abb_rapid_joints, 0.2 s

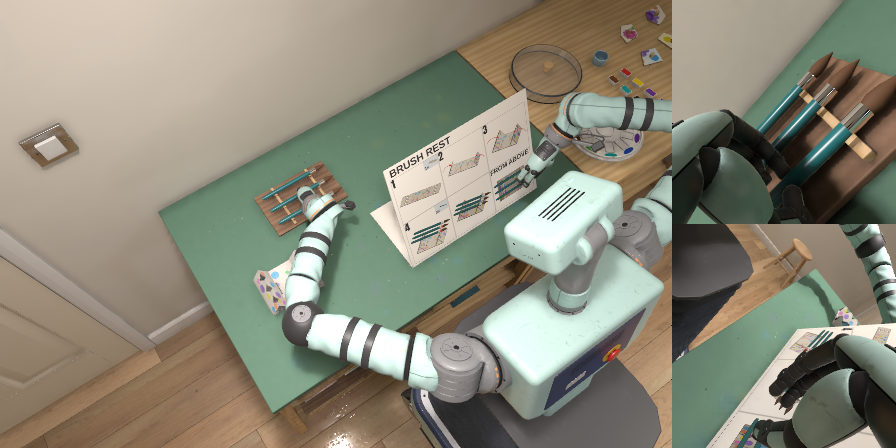R joints 72 105 -49 129 157 -73 -36, 372 -239 148, 0 0 -100, -5 100 0, 22, tips 13 22 104, 18 57 105, 4 56 105. L joints 82 60 -71 89 62 -62 79, 685 222 16, 14 0 -99, -99 1 -14, 3, tips 15 -26 90, 16 -46 91, 5 -37 61. Torso joints 147. Base. Camera 35 506 1285, 39 -22 -89, -55 -83 -4
T_ROB_R: MoveAbsJ [71.6,105.4,-48.6,129.5,156.7,-72.6,-36.0], vmax, fine, tool0;
T_ROB_R: g_MoveTo 21.8;
T_ROB_R: Set_thumb [12.7,22.2,104.4];
T_ROB_R: Set_index [17.9,56.7,105.3];
T_ROB_R: Set_middle [3.8,56.5,104.9];
T_ROB_L: MoveAbsJ [81.7,60.4,-71.0,89.1,62.3,-61.9,79.0], vmax, fine, tool0;
T_ROB_L: g_MoveTo 3.1;
T_ROB_L: Set_thumb [14.6,-25.5,89.9];
T_ROB_L: Set_index [15.7,-45.5,91.0];
T_ROB_L: Set_middle [5.2,-37.0,61.1];
Set_torso [146.7];
Set_base [0.0,0.0,0.0];

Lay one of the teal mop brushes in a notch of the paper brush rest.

T_ROB_R: g_MoveTo 22.1;
T_ROB_R: Set_thumb [12.7,21.7,104.4];
T_ROB_R: Set_index [17.9,56.8,105.3];
T_ROB_R: Set_middle [3.9,56.5,104.8];
T_ROB_L: MoveAbsJ [82.9,61.2,-70.5,89.9,64.3,-63.3,78.6], vmax, fine, tool0;
T_ROB_L: g_MoveTo 0.0;
T_ROB_L: Set_thumb [14.6,-29.8,88.6];
T_ROB_L: Set_index [16.7,-39.5,88.0];
T_ROB_L: Set_middle [5.2,-37.0,58.1];
Set_base [0.1,-0.1,0.0];
